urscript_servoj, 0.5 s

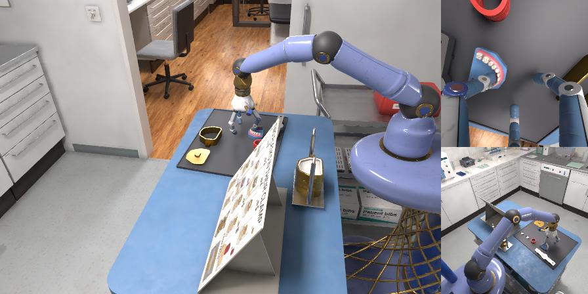R joints -3 56 -28 69 26 61 -22, 630 -124 35, 0 -1 -100, 100 -9 0, 73, tips 0 -45 146, 38 22 146, -38 22 146. Torso joints 571. Base. Camera 437 1065 779, 19 -80 -57, -98 -21 -4
servoj([-0.0562, 0.9750, -0.4932, 1.2061, 0.4549, 1.0699, -0.3791])
rq_move(125)
set_thumb([0.000, -0.045, 0.146])
set_index([0.038, 0.022, 0.146])
set_middle([-0.038, 0.022, 0.146])
set_torso([0.571])
set_base([0.000, 0.000, 0.0000])

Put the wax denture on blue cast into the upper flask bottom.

servoj([-0.1088, 0.8658, -0.5223, 1.4335, 0.4725, 0.9663, -0.4414])
rq_move(126)
set_thumb([0.000, -0.043, 0.147])
set_index([0.038, 0.022, 0.147])
